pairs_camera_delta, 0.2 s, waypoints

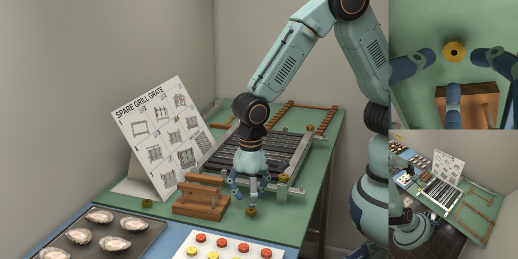R 151 183 1155, 5 93 38, -85 24 -47, 42, tips 0 -29 147, 25 14 146, -25 14 147. Base. Camera 664, -4 -93 -38

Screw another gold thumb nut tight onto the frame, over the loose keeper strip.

position x=+2 y=+16 z=+5 rotation rx=+0.0 ry=+0.1 rz=+0.0 grip=+1 thumb thumb_x=+0 thumb_y=-1 thumb_z=+0 index index_x=+0 index_y=+0 index_z=+0 middle middle_x=+0 middle_y=+0 middle_z=-1 | base forward=+0 left=+0 turn_left=+0.0
